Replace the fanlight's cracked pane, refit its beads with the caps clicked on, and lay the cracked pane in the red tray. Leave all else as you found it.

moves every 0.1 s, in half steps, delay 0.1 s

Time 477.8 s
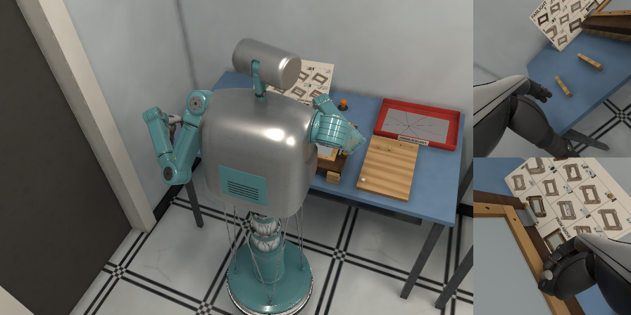C546 R564825621501600500498500600021t516529624i524566625m505565625e585772527 L400801586500600500458500409096t515512623i521394624m504394625e411779504

hold
R500492500
R500478500
R505458494500504500500
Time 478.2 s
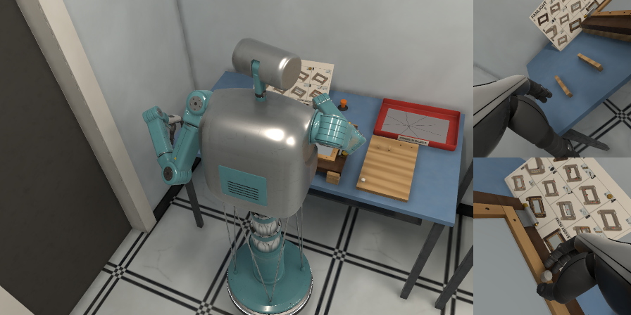C546 R564824621501600500498500600028t515525624i524569625m506569625e585772527 L400801586500600500458500409096t515512623i521394624m504394625e411779504

R510440485500508500500
R522444462500512500500
R540470430500514500500
R554492405500516502500
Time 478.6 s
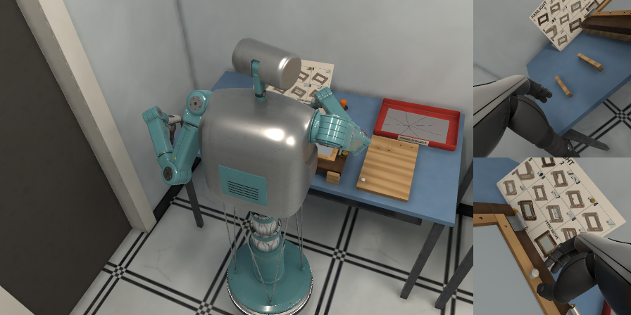C546 R567814616501600500505500600029t515525624i524569625m506569625e590771524 L400801586500600500458500409096t515512623i521394624m504394625e411779504

R559502398500514502500e558510404
R559502398498514500500e556500403
R557502397498514500500
R557502397498514500500
